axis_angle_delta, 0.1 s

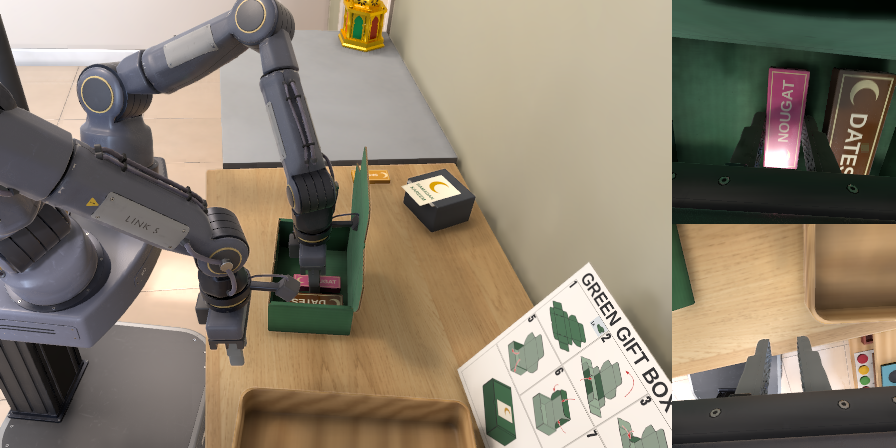R 389 -270 121, 9 1 -100, 7 -100 0, 24. L 490 -15 18, 9 1 -100, 6 -100 0, 32. Base. Camera 507 -795 842, 1 76 -65, 99 6 9

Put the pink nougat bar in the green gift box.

right position: 0.0 0.0 0.0
left position: 0.0 0.0 -0.1; gripper: 4.7
base: 0.0 0.0 0.0
